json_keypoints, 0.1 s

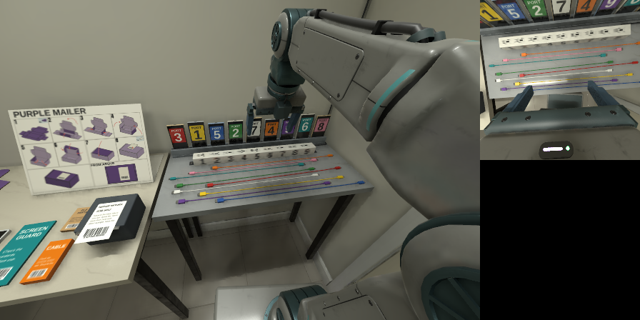R 426 48 252, 33 4 -94, 13 -99 0, 110. Head -2 38. Camera 10 147 464, 79 -3 -61, -3 -100 0
{"arm": {"points": [386.0, 42.6, 364.8, 417.8, 112.3, 251.8, 434.3, -16.7, 251.7]}, "head": [-0.033, 0.661]}

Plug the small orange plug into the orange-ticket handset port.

{"arm": {"points": [396.6, 28.0, 358.9, 424.3, 75.4, 242.9, 441.7, -13.6, 246.2]}}
